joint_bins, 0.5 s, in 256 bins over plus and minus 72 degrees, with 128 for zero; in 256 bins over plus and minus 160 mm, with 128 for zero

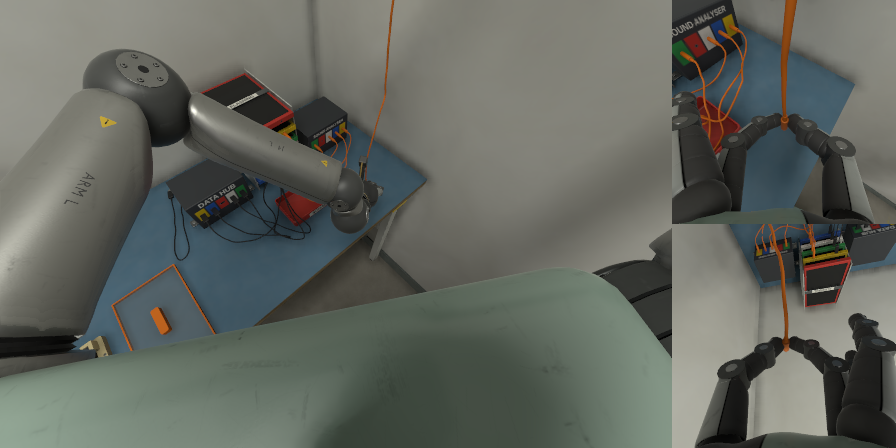R joints 155 39 -114 100 -67 27 44, 579 -164 587, 58 25 -78, -40 92 0, 3, tips 0 -9 145, 23 77 145, 0 12 147, -23 81 144. L joints 96 -9 -123 102 -43 -56 -105, 526 -176 112, 73 -38 -57, -46 -89 1, 3, tips 0 12 144, 23 -95 136, 0 -8 146, -23 -95 136. Torso joints 791. Base. Camera 119 -14 660, 47 -9 -88, -19 -98 0

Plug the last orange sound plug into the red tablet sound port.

126 130 128 131 129 125 128 0 128 128 128 128 128 128 128 128 128 128 128 128 129 130 131 130 123 131 130 0 128 128 128 128 133 131 128 128 128 128 132 131 128 128 128 128
